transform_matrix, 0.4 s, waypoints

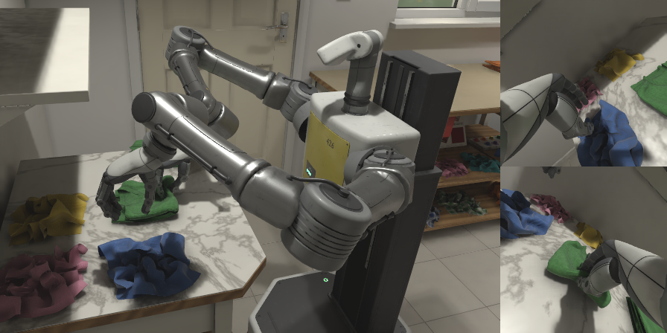R 529 -72 834, 18 0 -98, 98 -1 18, 0, tips 18 48 131, 25 63 135, 7 65 134, -11 61 131. L 632 138 944, 0 0 -100, -98 18 0, 39, tips 14 -23 134, 25 -78 135, 7 -78 135, -12 -79 132. Base. Camera 657 901 1457, -30 -82 -49, -95 31 5
right matrix: 0.006 0.984 0.180 0.529 1.000 -0.006 -0.003 -0.072 -0.002 0.180 -0.984 0.834; gripper: 0.000; thumb: 0.018 0.048 0.131; index: 0.025 0.063 0.135; middle: 0.007 0.065 0.134; ring: -0.011 0.061 0.131
left matrix: -0.179 -0.984 -0.003 0.632 -0.984 0.179 -0.004 0.138 0.004 0.002 -1.000 0.944; gripper: 0.039; thumb: 0.014 -0.023 0.134; index: 0.025 -0.078 0.135; middle: 0.007 -0.078 0.135; ring: -0.012 -0.079 0.132
base: 0.000 0.000 0.000

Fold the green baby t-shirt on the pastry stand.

right matrix: 0.006 0.967 0.255 0.531 1.000 -0.006 -0.001 -0.072 0.001 0.255 -0.967 0.862; thumb: 0.019 0.060 0.126; index: 0.023 0.052 0.131; middle: 0.007 0.061 0.133
left matrix: -0.179 -0.984 -0.002 0.632 -0.984 0.179 -0.004 0.138 0.004 0.002 -1.000 0.944; ring: -0.012 -0.079 0.131
